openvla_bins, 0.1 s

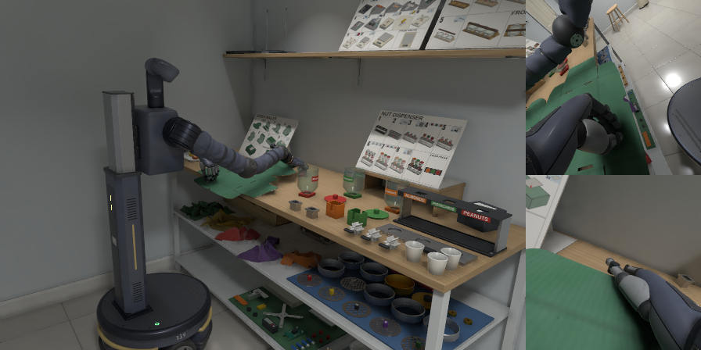R 174 -8 2230, 2 78 62, 83 -35 43, 0, tips 65 95 80, 23 80 105, 5 84 111, -14 78 106, -31 68 91. L -281 25 2047, -1 97 26, -72 -19 67, 5, tips 15 -37 125, 21 -57 125, 4 -57 125, -12 -57 121, -28 -59 109. Base. Camera 1354, 2 -96 -26

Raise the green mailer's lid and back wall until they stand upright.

128 128 128 128 128 128 0 128 128 128 128 128 128 128 128 128 128 128 128 128 128 128 128 128 128 128 128 128 14 128 128 128 128 128 128 128 128 128 128 128 128 128 128 128 128 128 128
